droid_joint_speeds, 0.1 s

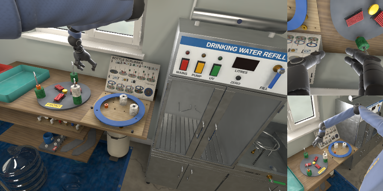R joints 91 38 -111 95 -57 -26 64, 918 -251 225, 46 -8 -89, 18 98 1, 62, tips 0 -43 176, 15 41 178, -15 41 179. Torso joints 900. Base. Camera -155 -596 760, 82 -8 -57, -1 -99 11

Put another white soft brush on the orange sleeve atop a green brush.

[-0.09, 0.37, -0.03, 0.17, 0.18, -0.08, -0.27, 0.59, 0.000, 0.000, 0.000, 0.000, 0.000, 0.000, 0.000, 0.000, 0.000, -0.001, 0.000, 0.000, 0.00]
